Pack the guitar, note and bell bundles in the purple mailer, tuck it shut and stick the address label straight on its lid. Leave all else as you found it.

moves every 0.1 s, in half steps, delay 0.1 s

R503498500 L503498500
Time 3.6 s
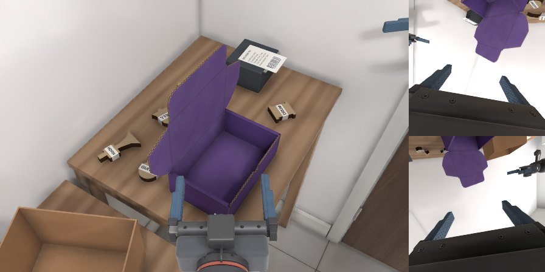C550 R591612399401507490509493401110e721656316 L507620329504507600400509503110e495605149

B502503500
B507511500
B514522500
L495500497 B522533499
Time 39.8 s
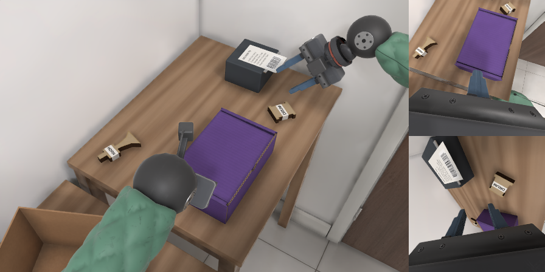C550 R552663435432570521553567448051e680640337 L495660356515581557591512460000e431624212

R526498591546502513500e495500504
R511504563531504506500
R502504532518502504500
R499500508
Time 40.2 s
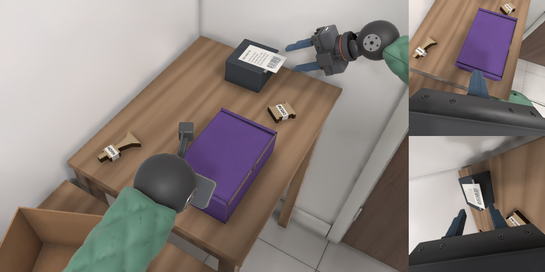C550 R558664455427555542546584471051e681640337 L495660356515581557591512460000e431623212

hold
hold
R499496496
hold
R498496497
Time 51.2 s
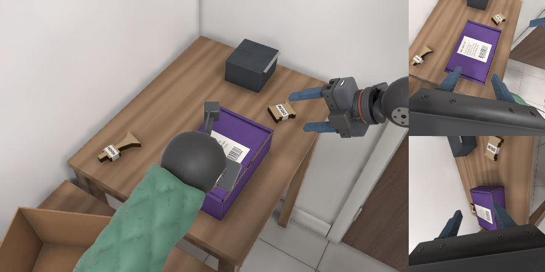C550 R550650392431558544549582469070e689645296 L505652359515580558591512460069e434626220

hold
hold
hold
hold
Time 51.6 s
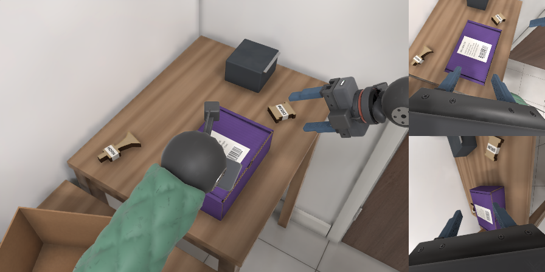C550 R550650392431558544549582469070e689645296 L505652359515580558591512460069e434626220

hold
hold
hold
hold
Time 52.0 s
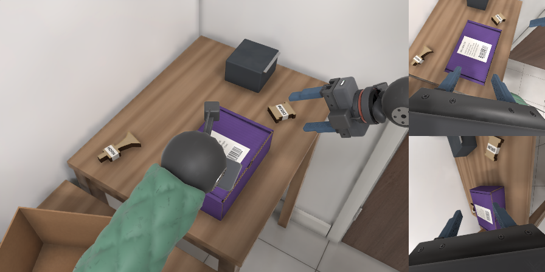C550 R550650392431558544549582469070e689645296 L505652359515580558591512460069e434626220

done
